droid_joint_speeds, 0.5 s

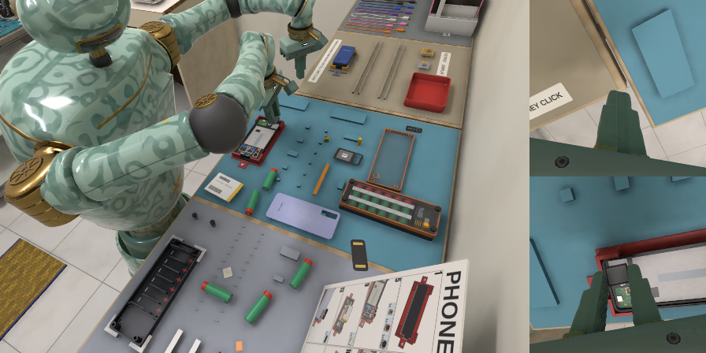R joints 120 -14 -97 83 125 -90 -41, 428 173 55, 11 12 -99, -28 -95 -14, 21. L joints 102 68 -76 110 137 -127 -150, 485 358 71, 0 1 -100, -83 -56 -1, 0. Torso joints 198. Base. Camera 560 -485 610, -17 61 -77, 98 16 -9

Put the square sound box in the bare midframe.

[-0.04, -0.04, -0.02, -0.02, -0.05, 0.03, 0.01, 0.84, 0.00, 0.00, 0.00, 0.00, 0.00, 0.00, 0.00, 1.00, 0.000, 0.000, 0.000, 0.000]
